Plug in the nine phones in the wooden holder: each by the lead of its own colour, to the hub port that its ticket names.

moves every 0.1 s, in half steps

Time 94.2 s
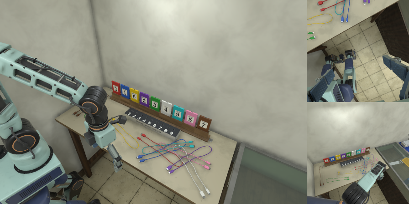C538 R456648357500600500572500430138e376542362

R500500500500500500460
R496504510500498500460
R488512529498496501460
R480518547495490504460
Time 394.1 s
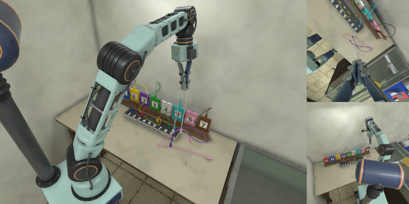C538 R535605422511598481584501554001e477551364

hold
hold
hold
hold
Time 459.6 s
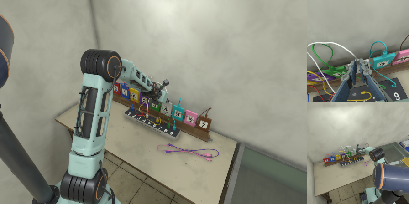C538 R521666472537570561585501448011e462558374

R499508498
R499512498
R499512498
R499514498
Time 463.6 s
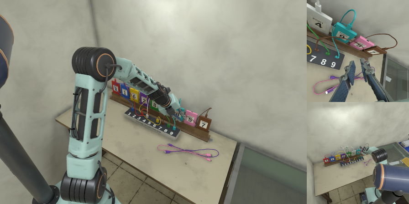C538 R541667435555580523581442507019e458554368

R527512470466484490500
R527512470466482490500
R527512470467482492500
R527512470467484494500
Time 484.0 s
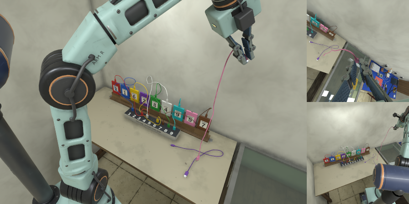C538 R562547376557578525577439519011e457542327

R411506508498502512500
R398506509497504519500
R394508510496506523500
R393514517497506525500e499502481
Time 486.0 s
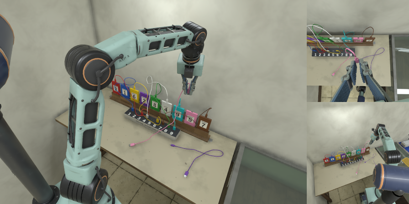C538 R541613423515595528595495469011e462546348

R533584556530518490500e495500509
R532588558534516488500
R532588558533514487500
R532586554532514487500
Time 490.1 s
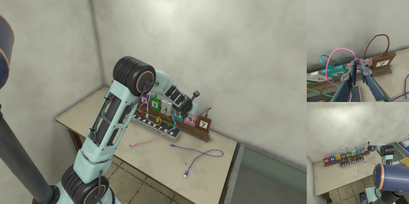C538 R558669449537572559585499448011e486559362

hold
R500498500500500500513
hold
hold
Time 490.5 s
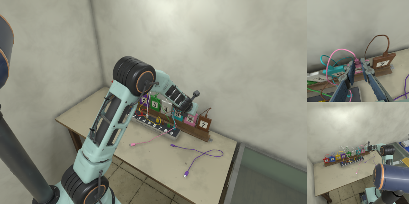C538 R558668449537572559585499448024e486559362

hold
hold
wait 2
R494490491
R484478481
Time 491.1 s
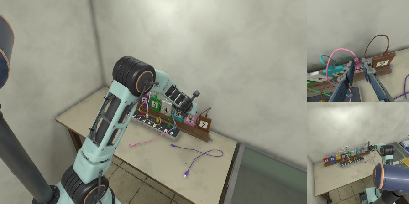C538 R558668449537572559585499448024e486558361

R466468468497502503500
R450472462490504506500
R446484468485506510500
R445498477482510514500
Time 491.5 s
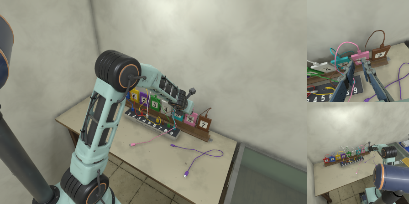C538 R549661442535576554584500446024e474552358

R451506481480512515500
R448508482476512516500
R444514484471514520500
R445516487470516523500
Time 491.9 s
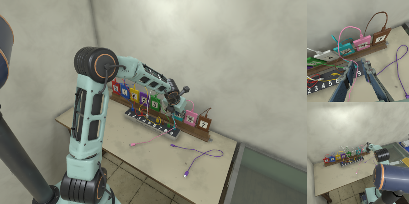C538 R537663438529588538579501438024e459553366

R449514490470516523500
R452514489470516523500
R453516491473516524500
R456516492476516525500
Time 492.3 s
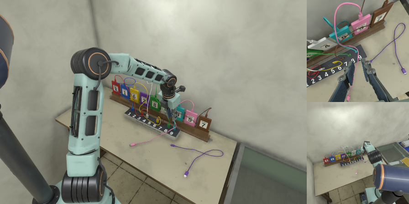C538 R526666436517597516571500429024e453558376

R456514492474516528500
R458514491477516529500
R458516493477516529500
R460516490479514528500
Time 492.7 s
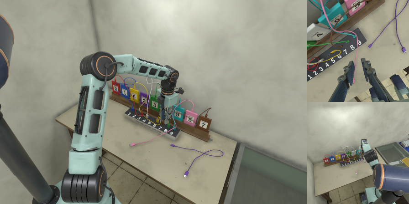C538 R517669434497600497562500421024e456566384

R460516490480514530500
R458516491480516532500
R458516491480516532500
R457518489482514531500
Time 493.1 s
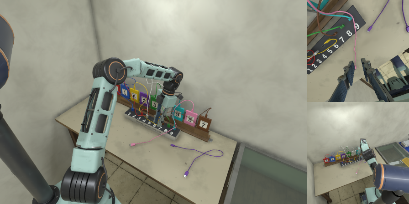C538 R508672432474595484553499415024e463574391

R454518488485516532500
R454522488485516532500
R454528488485514532500
R452540489486514534500
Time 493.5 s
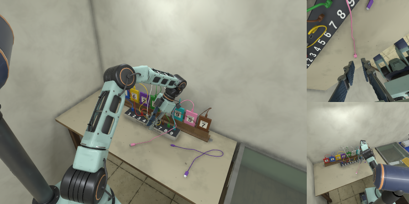C538 R498677429451584477543500410024e471582395

R452550487486516534500
R459560489489514530500e532556521
R468568489493512525500e530560522
R480564493496508517500e524552516
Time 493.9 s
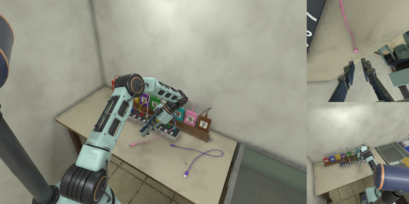C538 R489690427431568476533500406024e478594400

R490550496e515536511
R496530500e505518507
R498512501500500500500
R500502500
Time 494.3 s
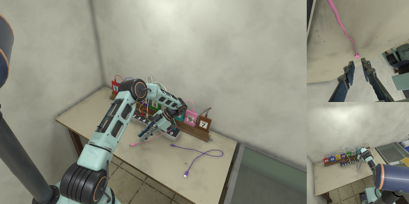C538 R487698426428566476532500405024e480600402

hold
hold
R490504497501502497500
R476510494502504495500
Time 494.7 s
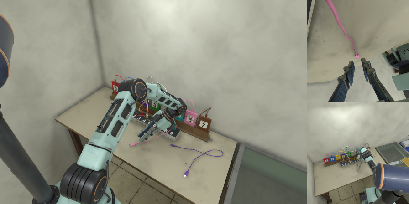C538 R487698426429566477531500405024e479599402

R466516490501504493500
R461522490503506492500
R468528491502504495500
R479528496501502497500
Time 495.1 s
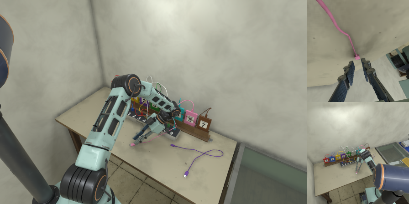C538 R479702424431570481528501404024e474594402

R488524498
R493516499
R498508501
R500504500
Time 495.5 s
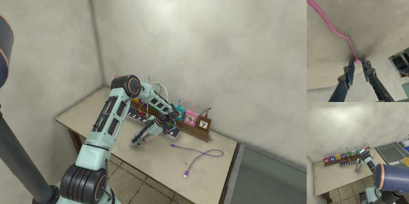C538 R477706423431570481527500404024e473596402

hold
hold
R500500500500500500476
hold
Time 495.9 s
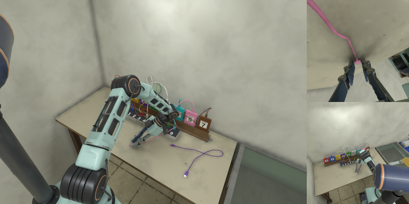C538 R477706423431570481527500404019e473596402

hold
hold
hold
hold
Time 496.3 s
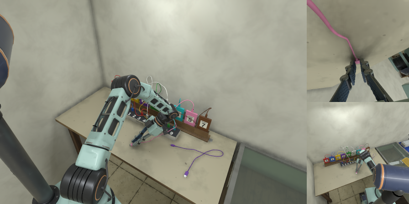C538 R477706423431570481527500404015e473596402

hold
hold
R503480501
R505456502e488476492
R506432504501498497500
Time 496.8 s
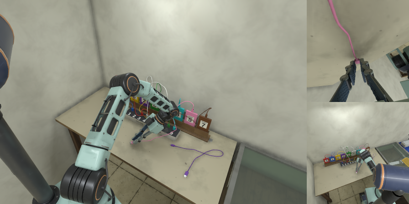C538 R478700424432570481527501404015e472593402

R506414504500498496500
R509400505501498493500
R509394505503498490500
R509396505507500484500e461426455
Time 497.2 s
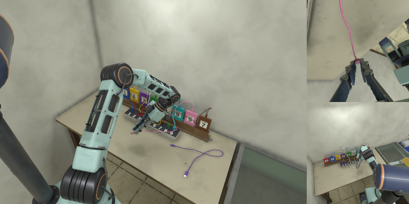C538 R480678425437576482528501404015e467579394

R506392504511500480500e452420444
R505392502514500477500e451420431
R505396502514502475500
R506396504513502473500
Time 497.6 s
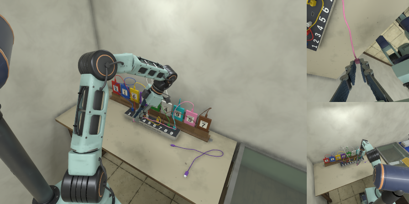C538 R481655426452587492528507404015e457561379

R509396505513502473500
R513392510515500472500
R518392512512500471500
R523396514510500472500
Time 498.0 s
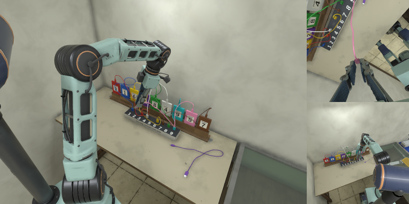C538 R484632428471596502529511405015e451550361

R527398519509498475500e485482463
R532402521510498477500e490492480
R536404524510496477500
R542404529512494476500
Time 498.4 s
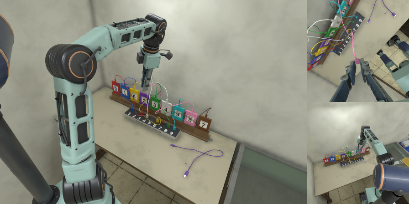C538 R492609433489599509534513407015e449547355

R547406531514492475500
R549414532518492475500
R551418531523492476500
R549424530524492475500
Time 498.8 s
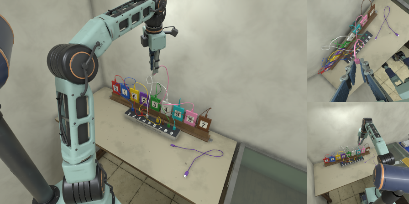C538 R502590440506597524542519411015e450547354

R545430527528492474500
R539442523529492475500
R534448521529492475500
R538446526526492474500
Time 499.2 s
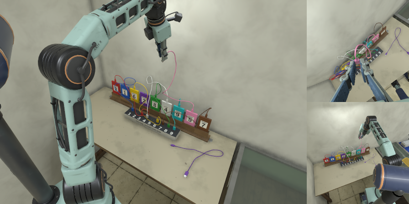C538 R511577445521587544552529419015e451544345

R545440531524490473500
R557436544521488472500
R563440554519488473500
R569456569520488470500
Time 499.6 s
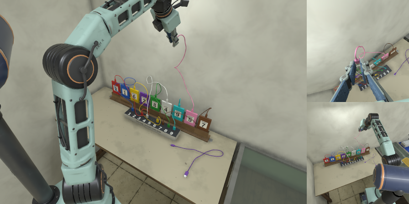C538 R523564456533574559564529429015e452545347

R570478578522490470500e503512540
R562514579521492472500
R550548575518492475500
R536576559513492480500
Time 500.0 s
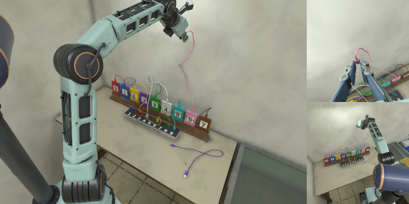C538 R535569472541558571574524437015e453547355

R525594542509494484500
R515604526501494487500
R507610517494494491500
R501614508488496496500
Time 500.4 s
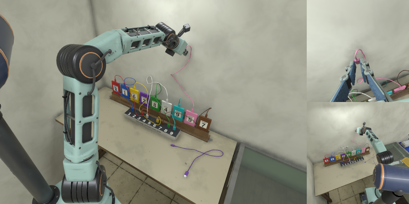C538 R539592477543554572578517440015e454548357

R498612501485496500500
R494608496481496501500
R491610493480496504500
R481608490480496504500e494516533
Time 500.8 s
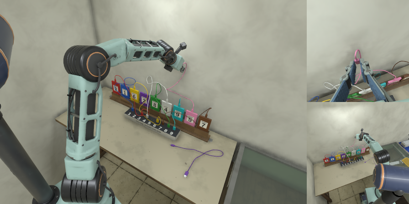C538 R537616476541564565580510440015e455551363

R470604489482496503500e489512526
R454594482484496504500e487504512
R442584474489496504500
R425566468493494503500
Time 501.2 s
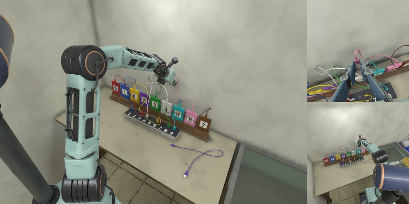C538 R527636471537571560581506442015e453552365

R412550464496494500500
R410544463497494499500
R411548467498494501500
R426566472496494501500
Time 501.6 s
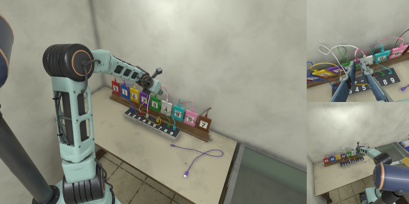C538 R507646464535571561584505446015e446548358

R440582479494496500500
R457596489494498500500
R471606497494498500500
R487608501494498500500
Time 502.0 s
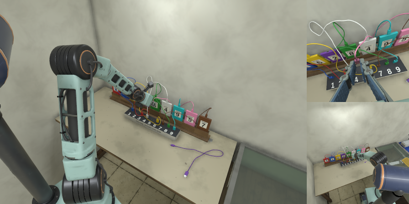C538 R499667461535574558585501447015e446551365

R494604502
R499592503496500501500
R501572504
R501552504
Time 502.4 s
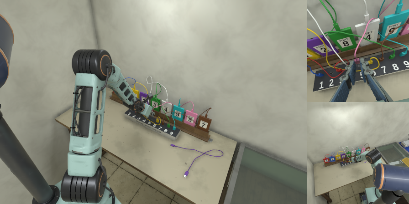C538 R499686462534576556585501447015e454559377

R501538504
R501518502
hold
hold
R501506497
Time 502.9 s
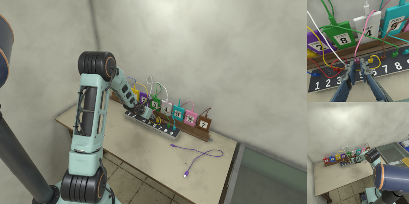C538 R499690462534575556585501447015e456562381

R501514497
R502516499
R500514500
R500512500
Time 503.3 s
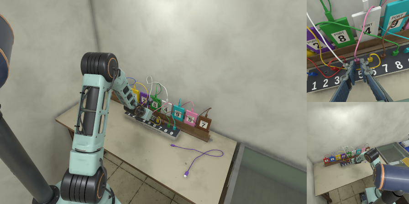C538 R500693462534575556585501447015e458564382

R500512500
R500510500499500498500
hold
R500508500
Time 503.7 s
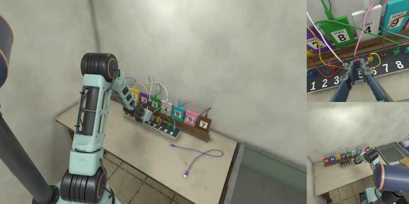C538 R499693462535575556585500447015e457564383

hold
hold
R500514500
R500520500
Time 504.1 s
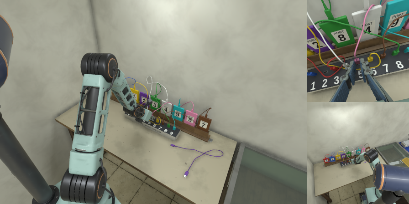C538 R499693462535574557585500447015e457565383

R499526498
R499532498
R499532496
R499532496
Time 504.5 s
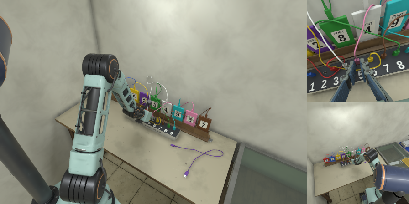C538 R500694462536573558585500447015e458566384

hold
hold
R499524496
R499516496
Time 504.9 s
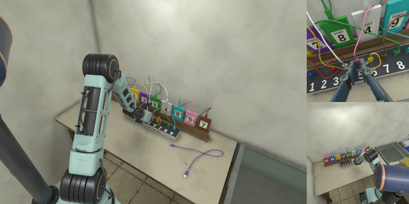C538 R500694462536573558585500447015e458566384

R499510496
R499506496
hold
hold
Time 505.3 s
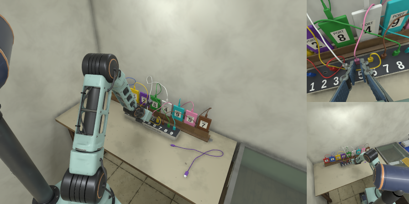C538 R500694462535574557585500447015e458565384

R499510496
R498516494
R498526494
R498534494
